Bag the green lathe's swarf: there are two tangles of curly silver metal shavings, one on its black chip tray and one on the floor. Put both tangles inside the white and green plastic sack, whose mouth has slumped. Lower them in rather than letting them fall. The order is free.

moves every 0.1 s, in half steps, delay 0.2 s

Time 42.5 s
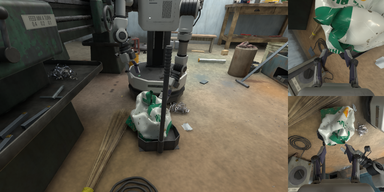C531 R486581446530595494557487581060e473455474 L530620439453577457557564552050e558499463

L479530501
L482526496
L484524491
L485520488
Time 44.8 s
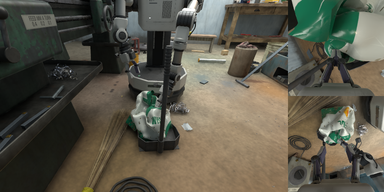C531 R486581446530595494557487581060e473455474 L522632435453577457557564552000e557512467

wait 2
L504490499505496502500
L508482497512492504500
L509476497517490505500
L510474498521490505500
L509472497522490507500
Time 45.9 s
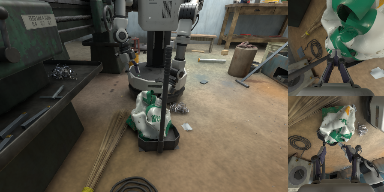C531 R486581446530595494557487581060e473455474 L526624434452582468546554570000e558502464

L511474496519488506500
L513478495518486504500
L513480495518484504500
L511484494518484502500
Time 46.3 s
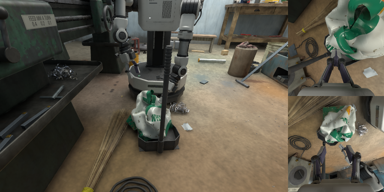C531 R486581446530595494557487581060e473455474 L528619433452584475537545581000e560497463

L512486493518484502500
L512486493517484500500
L514486493517484500500
L512486493517482500500
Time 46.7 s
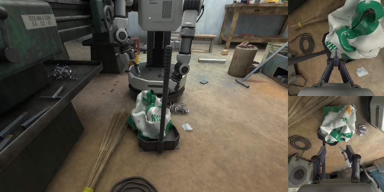C531 R486581446530595494557487581060e473454474 L530617431454586480528535589000e562494462

L514486493517482500500
L512486493517482500500
L514486493517484500500
L512486493517484500500
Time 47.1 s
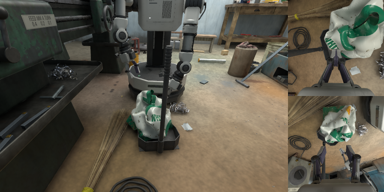C531 R486581446530595494557487581060e473454474 L532615430456588485518526595000e563492461

L513486495517482500500
L513486495517482500500
L514486493517482500500
L514486493517482500500
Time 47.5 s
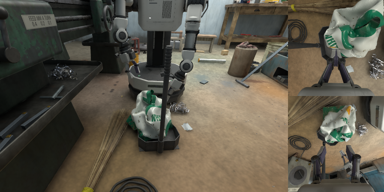C531 R486581446530595494557487581060e473454474 L535613428457590490507515599000e565490460

L513486495517482500500
L511488496515484501500
L509490497513488500500
L508494497
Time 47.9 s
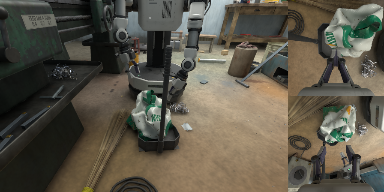C531 R486581446530595494557487581060e473454474 L537610427458590495496504600000e568488460

hold
L501498502
hold
hold
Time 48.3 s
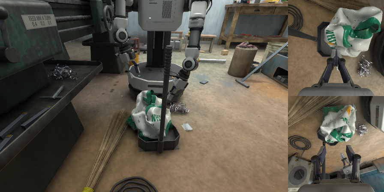C531 R486581446530595494557487581060e473454474 L538610426458591497493501600000e568488459

hold
R509512507499496496520
R520528514497492492500
R534546522498486490500
R541558525497484486500
R547568529498480484500
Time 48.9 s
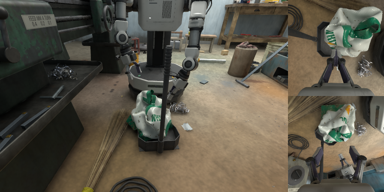C531 R490587448535594496551485585080e474459473 L538610426458591497493501600000e568488459

R550574533498480482500
R550570531498480484500
R545564528496484484500
R536548523498486488500
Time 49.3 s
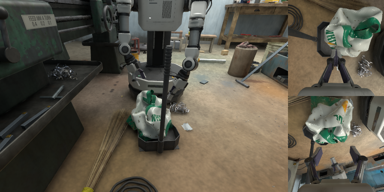C531 R498599453544590499539481590080e476473470 L538610426458591497493501600000e568488459

R525536516498490490500
R514518510
hold
hold
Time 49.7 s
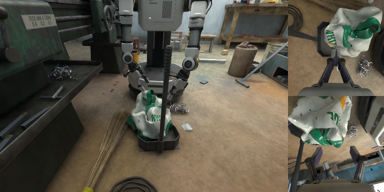C531 R504607456550587502531480593080e477482469 L538610426458591497493501600000e568488459

hold
R507512502
R515524501 L501498502500498500500
R522534502
R523534500
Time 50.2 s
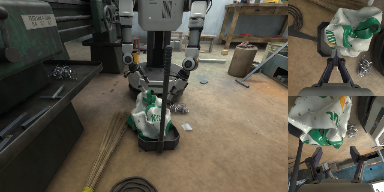C531 R505610456550586502531480593080e478485469 L538610426458591496493501600000e568488459

R524534502
R522534502
R520532503
R518528502500502500500
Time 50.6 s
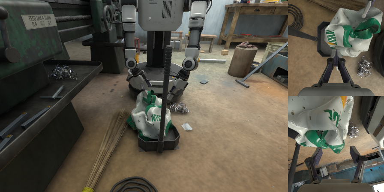C531 R509615456550586502531480593080e481492469 L538610426458591496492500600000e568488459

R513516500
hold
R500500500
hold
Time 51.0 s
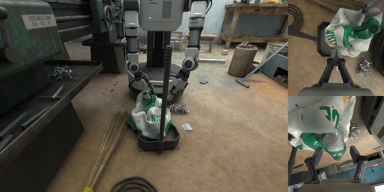C531 R512620456550587502532479593080e483496470 L538610426458591496492500600000e568488459

hold
R501498502
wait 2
R501498502498500501460
R501498502498500501460
R501498502500500500460
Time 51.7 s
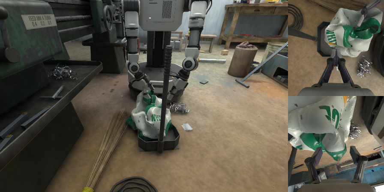C531 R512620456550587502532479593080e483496470 L538610426458591496492500600000e568488459

R499498503500500500460
R499498503500500500490
R501498502500500500490
R500498500500500500490
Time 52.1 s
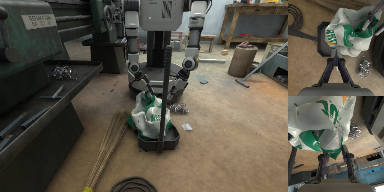C531 R512620457550587502532480593028e483496470 L538610426458591496492500600000e568488459

R500498500500498500490
R498498501500500500490
R501498502500500500490
R501498502500500500490
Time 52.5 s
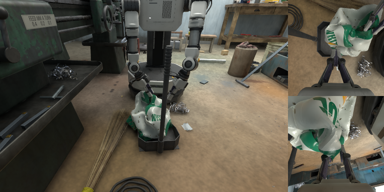C531 R512620456550587502531480593025e483496470 L538610426458591496492500600000e568488459

R501498502498500501490
R500498500498500501490
R501498502500500500490
R501498502500500500491
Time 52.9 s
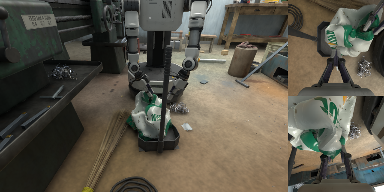C531 R512620457550587502532480593019e483496470 L538610426458591496492500600000e568488459

R499498503500500500491
R499498503500500500491
R500498500500500500491
R500500500500500500492
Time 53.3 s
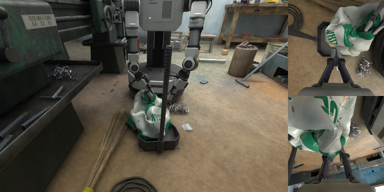C531 R512620457550587502532480593016e483495470 L538610426458591496492500600000e568488459

R501500502500500500492
R499498503500500500492
hold
hold
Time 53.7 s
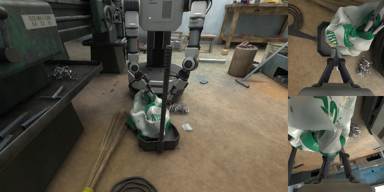C531 R512620457550587502532480593016e483496470 L538610426458591496492500600000e568488459

R490490495499502503500
R476482487
R465472481500504504500
R463472480502504506500
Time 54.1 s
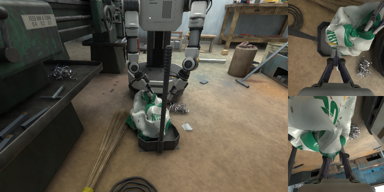C531 R510619455549587501533481593017e482494470 L538610426458591496492500600000e568488459

R462470478500504506500
R463470480500504506500
R462468478500506506500
R463470480501504508500
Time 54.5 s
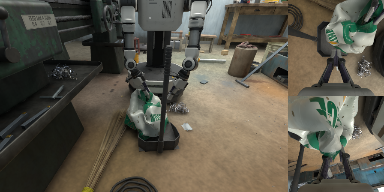C531 R504614452547588500535481592018e477488469 L538610426458591496492500600000e568488459

R463470480500504506500
R466474483500504506500
R478482487
R489490493
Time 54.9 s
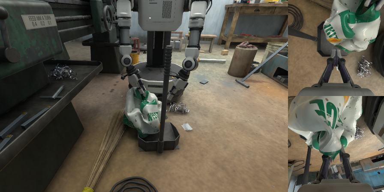C531 R497609448544590500538482591018e473483469 L538610426458591496492500600000e568488459

hold
hold
hold
hold
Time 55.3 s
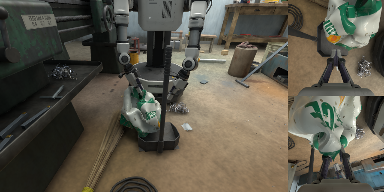C531 R494607446542591499539482590018e472482469 L538610426458591496492500600000e568488459

hold
hold
hold
hold
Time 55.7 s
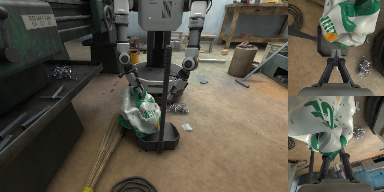C531 R494607446542591499539482590018e472482469 L538610426458591496492500600000e568488459

hold
hold
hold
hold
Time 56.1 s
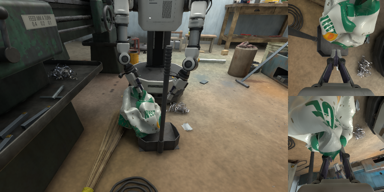C531 R494607446542591499539482590018e472482469 L538610426458591496492500600000e568488459

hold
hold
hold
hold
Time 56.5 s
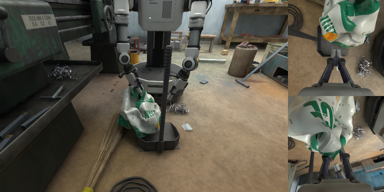C531 R495607446542591499539482590018e472482469 L538610426458591496492500600000e568488459

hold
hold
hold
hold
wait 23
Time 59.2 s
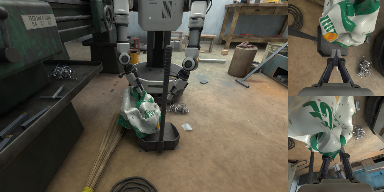C531 R495607446542591499539482590018e472482469 L538610426458591496492500600000e568488459

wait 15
L494504507498510505540
L489510510493522511540
L482516515488538519540
L478518515482546526540
L475520520475554531538
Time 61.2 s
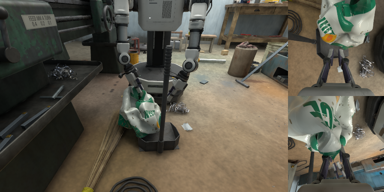C531 R495607446542591499539482590018e472482469 L536612428451587500509506599045e570491459

L475520518469556533500
L477516519464556535500
L479514518460554536500
L485512516454550538500
